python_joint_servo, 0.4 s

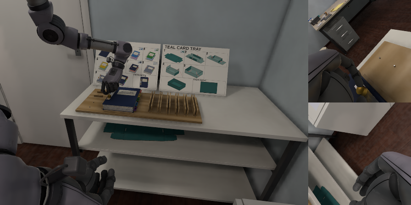R joints -39 19 122 49 -51 95, 273 -207 183, 37 90 -23, 26 -34 -91, 16, tips 15 31 124, 22 62 125, 5 62 125, -12 63 122, -31 63 109. L joints 3 23 74 51 -104 -132, 291 384 68, -1 0 -100, 60 80 0, 8, tips 16 -29 108, 22 -60 110, 5 -45 63, -12 -42 56, -28 -39 51. Torso joints 674. Base. Camera 297 -485 491, 23 85 -48, 97 -23 5
right.servo_j([-0.684, 0.338, 2.133, 0.851, -0.883, 1.666])
right.gripper.move(0.016)
right.move_thumb(0.015, 0.031, 0.124)
right.move_index(0.022, 0.062, 0.125)
right.move_middle(0.005, 0.062, 0.125)
right.move_ring(-0.012, 0.063, 0.122)
right.move_little(-0.031, 0.063, 0.109)
left.servo_j([0.048, 0.406, 1.292, 0.885, -1.813, -2.310])
left.gripper.move(0.008)
left.move_thumb(0.016, -0.029, 0.108)
left.move_index(0.022, -0.060, 0.110)
left.move_middle(0.005, -0.045, 0.063)
left.move_ring(-0.012, -0.042, 0.056)
left.move_little(-0.028, -0.039, 0.051)
torso.move(0.674)
base.move(0.000, 0.000, 0.000)

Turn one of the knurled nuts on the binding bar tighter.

right.servo_j([-0.684, 0.337, 2.134, 0.850, -0.883, 1.667])
right.move_thumb(0.016, 0.031, 0.124)
right.move_index(0.022, 0.063, 0.125)
right.move_middle(0.005, 0.062, 0.126)
left.servo_j([0.055, 0.557, 1.170, 1.167, -1.580, -2.064])
left.gripper.move(0.014)
left.move_thumb(0.016, -0.026, 0.108)
left.move_index(0.023, -0.066, 0.110)
left.move_middle(0.005, -0.043, 0.071)
left.move_ring(-0.012, -0.040, 0.064)
left.move_little(-0.027, -0.038, 0.058)
